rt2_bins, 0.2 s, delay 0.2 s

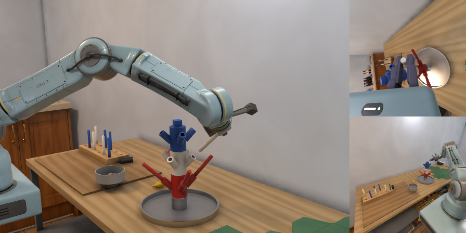R 623 -400 269, 68 52 -51, 5 -73 -68, 10. Base. Camera -105 -1153 521, 58 79 -20, 80 -60 -3

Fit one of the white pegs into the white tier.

0 127 129 127 128 128 128 255 128 128 128
